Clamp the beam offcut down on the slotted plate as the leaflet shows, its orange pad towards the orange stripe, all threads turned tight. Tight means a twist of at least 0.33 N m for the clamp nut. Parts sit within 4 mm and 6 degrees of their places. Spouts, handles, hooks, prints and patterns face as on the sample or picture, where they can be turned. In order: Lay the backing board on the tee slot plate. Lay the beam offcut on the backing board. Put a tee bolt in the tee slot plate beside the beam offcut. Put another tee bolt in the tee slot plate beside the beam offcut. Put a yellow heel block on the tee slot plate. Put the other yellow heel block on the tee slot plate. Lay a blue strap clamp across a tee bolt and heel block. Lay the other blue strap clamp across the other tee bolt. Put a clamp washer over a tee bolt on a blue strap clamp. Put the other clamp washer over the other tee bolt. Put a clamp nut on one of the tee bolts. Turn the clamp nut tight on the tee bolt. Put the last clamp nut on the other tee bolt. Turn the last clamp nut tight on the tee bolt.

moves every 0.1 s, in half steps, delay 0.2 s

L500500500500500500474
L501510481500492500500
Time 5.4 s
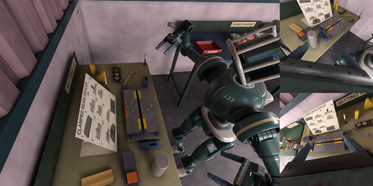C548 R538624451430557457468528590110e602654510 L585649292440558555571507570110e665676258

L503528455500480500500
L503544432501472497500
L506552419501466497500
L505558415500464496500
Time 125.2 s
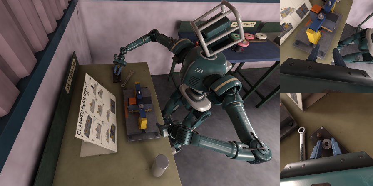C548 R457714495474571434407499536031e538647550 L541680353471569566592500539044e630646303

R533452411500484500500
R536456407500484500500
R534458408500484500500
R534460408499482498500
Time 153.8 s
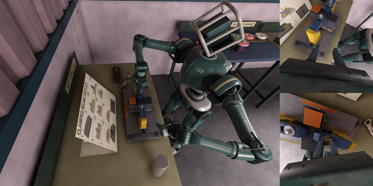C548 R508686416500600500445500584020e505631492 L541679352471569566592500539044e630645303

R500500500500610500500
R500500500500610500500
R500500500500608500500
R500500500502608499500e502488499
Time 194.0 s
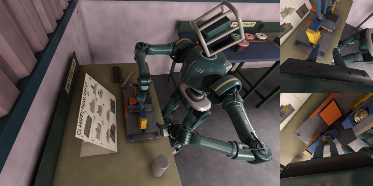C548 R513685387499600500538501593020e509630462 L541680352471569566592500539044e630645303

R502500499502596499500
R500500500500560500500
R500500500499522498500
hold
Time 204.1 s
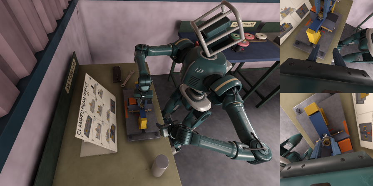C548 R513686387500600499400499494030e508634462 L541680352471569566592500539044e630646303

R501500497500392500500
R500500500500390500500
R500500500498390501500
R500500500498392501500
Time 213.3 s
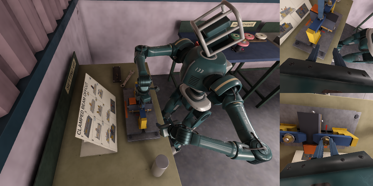C548 R513686387500600499545500411020e508635462 L541680352471569566592500539044e630645303

R500500500499608498500
R500500500499608498500
R500500500499610498500
R502500499502610499500
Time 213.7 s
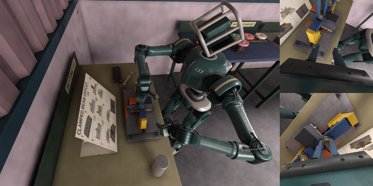C548 R512686387499600499458499409020e508634462 L541679352471569566592500539044e630646303

R502500499501608497500
R502500499499608498500
R500500500499610498500
R502500499499610498500
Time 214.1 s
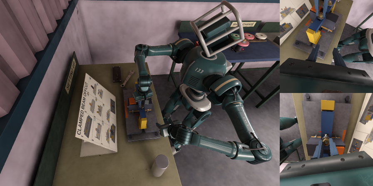C548 R512686387499600500406499467020e509634462 L541680352471569566592500539044e630646303

R502500499499608498500
R502500499499608498500
R500500500499610498500
R500500500499610498500
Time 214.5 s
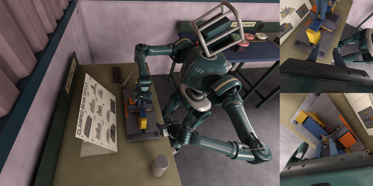C548 R513686387499600500411499545020e509633462 L541680352471569566592500539044e630646303

R500500500499608498500
R500500500499608498500
R502500499499610498500
R502500499500610500500
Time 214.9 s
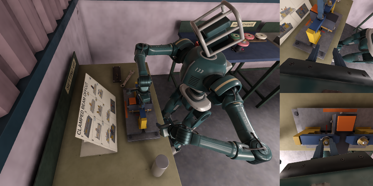C548 R513686387499600500471500596020e509632462 L541680352471569566592500539044e630646303

R500500500500608500500
R500500500499608498500e498504501
R500500500499610498500
R500500500500610500500
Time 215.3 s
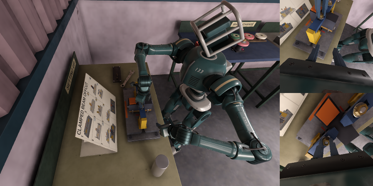C548 R513686387500600500549500587020e509631462 L541680352471569566592500539044e630646303

R500500500500602500500
R500500500500564500500
R500500500500524500500
hold
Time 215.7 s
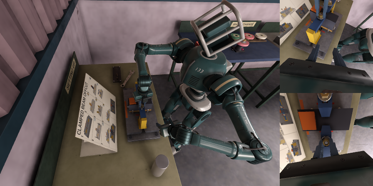C548 R513686387500600499595500530020e509631462 L541680352471569566592500539044e630645303

hold
R500500500500500500510
hold
hold
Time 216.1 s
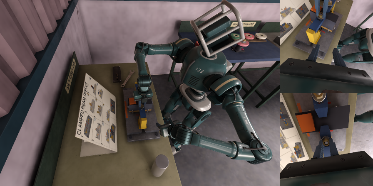C548 R513686387500600499597500526020e509630462 L541680352471569566592500539044e630645303

hold
R500500500500492500500
R500500500500454500500
R500498500501414502500
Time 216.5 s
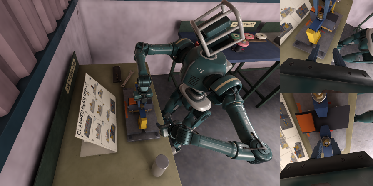C548 R513686387500600499597500526030e509630462 L541680352471569566592500539044e630645303

R500500500501396502500
R500500500500392500500
R498500501500392500500
R497500499498392501500
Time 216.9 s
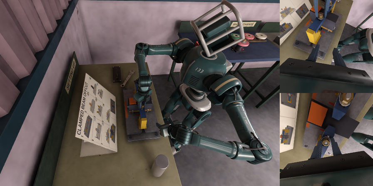C548 R513686387500600500564500577030e509631462 L541680352471569566592500539044e630645303

R499500498498390501500
R500500500500390500500
R501500502500392500500
R500500500500392500500
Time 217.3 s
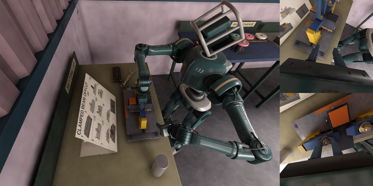C548 R513686387500600499488500599030e509633462 L541680352471569566592500539044e630645303

R500498500498392501500
R500498500498392501500
R500500500499392503500
R500500500501390502500
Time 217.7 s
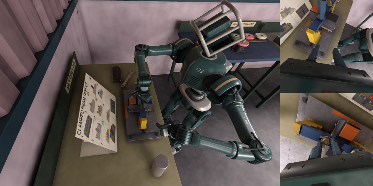C548 R513686387500600499420500561030e508634462 L541680352471569566592500539044e630645303

R502500499500390500500
R500500500500392500500
R500500500500392500500
R500500500500390500500
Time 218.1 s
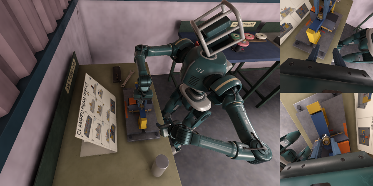C548 R513686387499600499401499484030e508634462 L541680352471569566592500539044e630645303

R500500500500392500500
R500500500500392500500
R500500500498392501500
R500500500498390501500
